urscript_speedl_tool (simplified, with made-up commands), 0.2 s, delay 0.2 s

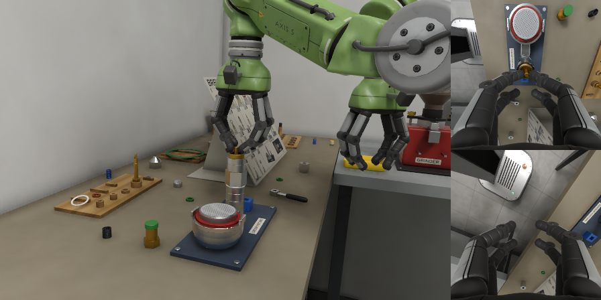R 274 156 634, 0 100 0, -99 0 -16, 31, tips 18 -23 146, 18 24 147, -18 24 147, -18 -24 147. L 31 130 627, -1 100 1, -94 -2 35, 8, tips 18 13 148, 18 -11 147, -18 -18 147, -18 18 147. Base. Camera 287, 1 22 97, 100 -3 0

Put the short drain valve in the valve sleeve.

right: speedl(in_tool([0.000, -0.002, -0.001, 0.00, 0.00, 0.00]), a=5)
right: rq_move(192)
right: set_thumb([0.000, 0.000, 0.000])
right: set_index([0.000, 0.000, 0.000])
right: set_middle([0.000, 0.000, 0.000])
right: set_ring([0.000, 0.000, 0.000])
left: speedl(in_tool([0.000, -0.002, -0.001, 0.00, 0.00, 0.00]), a=5)
left: rq_move(174)
left: set_thumb([0.000, -0.035, 0.011])
left: set_index([0.000, -0.044, 0.010])
left: set_middle([0.000, 0.000, 0.000])
left: set_ring([0.000, 0.000, 0.000])
set_base([0.000, 0.000, 0.00])
